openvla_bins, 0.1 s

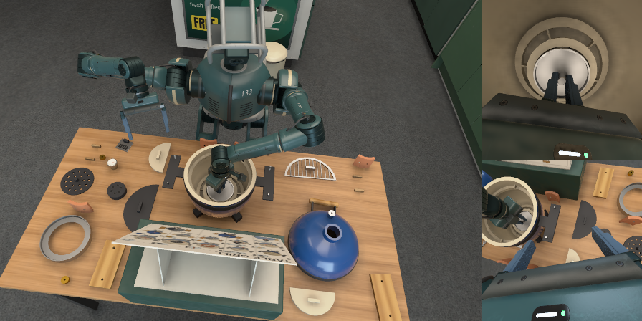R -306 -95 1009, 13 90 41, -94 24 -23, 110. L -79 106 1166, -6 56 82, -58 65 -48, 15. Base. Camera 1879, 5 -55 -83

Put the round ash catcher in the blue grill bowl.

128 128 128 128 128 128 255 128 129 130 128 128 128 0 128 128 128
